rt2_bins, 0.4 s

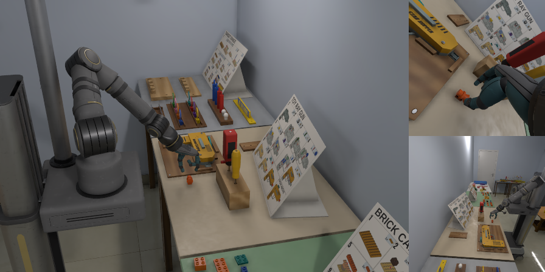R 356 223 62, 0 0 -100, 100 -8 0, 23, tips 12 14 105, 13 63 105, 5 37 62. Base. Camera 146 -1109 901, 17 87 -46, 98 -20 -1

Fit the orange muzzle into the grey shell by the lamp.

0 128 128 128 128 128 127 194 128 129 128 128 128 128 128 128 129 128 128 128
